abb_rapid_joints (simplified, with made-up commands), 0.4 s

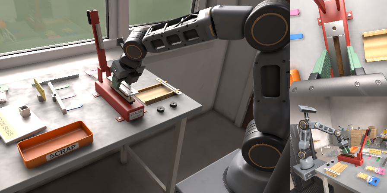R joints -29 8 107 -20 40 39, 502 195 98, 48 1 -88, 3 -100 0, 37. Torso joints 240. Camera -149 563 504, 69 -50 -53, -56 -83 5
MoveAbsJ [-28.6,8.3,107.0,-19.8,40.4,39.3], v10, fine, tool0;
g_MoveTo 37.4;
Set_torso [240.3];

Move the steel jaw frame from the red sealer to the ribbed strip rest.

MoveAbsJ [-19.4,3.9,112.3,-14.2,37.0,27.0], v200, fine, tool0;
g_MoveTo 0.0;
